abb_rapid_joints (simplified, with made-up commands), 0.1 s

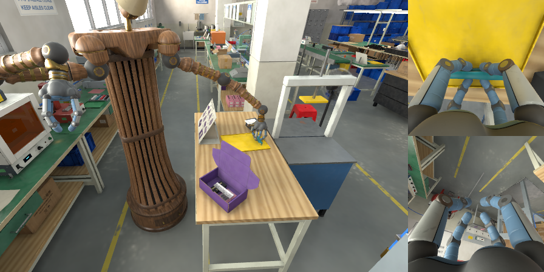R joints 89 95 -67 135 81 -94 1, 549 -468 632, 45 -22 -87, 67 72 17, 37, tips 0 -28 179, 28 -1 179, 0 28 178, -28 0 179. L joints 78 69 -120 41 98 -55 -13, 463 860 27, 0 0 -100, -94 -35 0, 33, tips 0 25 179, 26 1 177, -2 -28 178, -29 -2 178. Torso joints 545. Base. Camera 1403 -408 1019, -69 48 -54, 58 82 0
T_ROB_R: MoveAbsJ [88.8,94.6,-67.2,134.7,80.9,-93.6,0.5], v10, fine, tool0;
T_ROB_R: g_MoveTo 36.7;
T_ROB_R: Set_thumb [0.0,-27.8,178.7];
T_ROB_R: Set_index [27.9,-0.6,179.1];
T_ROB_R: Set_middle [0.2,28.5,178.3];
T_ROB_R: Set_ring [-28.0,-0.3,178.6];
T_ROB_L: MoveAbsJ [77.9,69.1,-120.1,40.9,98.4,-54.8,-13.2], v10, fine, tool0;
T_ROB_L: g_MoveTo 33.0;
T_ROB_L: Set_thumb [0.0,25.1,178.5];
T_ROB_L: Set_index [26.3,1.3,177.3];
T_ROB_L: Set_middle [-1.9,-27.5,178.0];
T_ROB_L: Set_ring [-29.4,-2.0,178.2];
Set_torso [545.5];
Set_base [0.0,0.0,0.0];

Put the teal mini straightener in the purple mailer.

T_ROB_R: MoveAbsJ [88.9,94.5,-67.1,134.8,80.9,-93.5,0.5], v10, fine, tool0;
T_ROB_R: g_MoveTo 36.9;
T_ROB_R: Set_index [27.8,-0.5,179.1];
T_ROB_R: Set_middle [0.3,28.4,178.3];
T_ROB_R: Set_ring [-28.0,-0.4,178.6];
T_ROB_L: MoveAbsJ [80.9,72.7,-120.3,48.3,96.7,-56.0,-9.2], v300, fine, tool0;
T_ROB_L: g_MoveTo 18.3;
T_ROB_L: Set_thumb [0.0,13.3,172.9];
T_ROB_L: Set_index [14.2,-3.6,171.3];
T_ROB_L: Set_middle [0.3,-11.4,170.0];
T_ROB_L: Set_ring [-12.4,4.7,170.2];
Set_base [0.1,-0.1,0.0];
